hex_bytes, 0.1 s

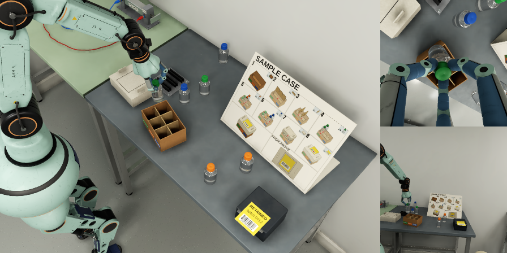R -134 1028 955, 22 97 12, 82 -11 -56, 20, tips 0 -19 146, 14 8 144, -16 9 145. Base. Camera 1217, -1 80 60, 100 1 0

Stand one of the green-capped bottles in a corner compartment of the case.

74381381D8007FF832F6D800800800800800800800800800800800800
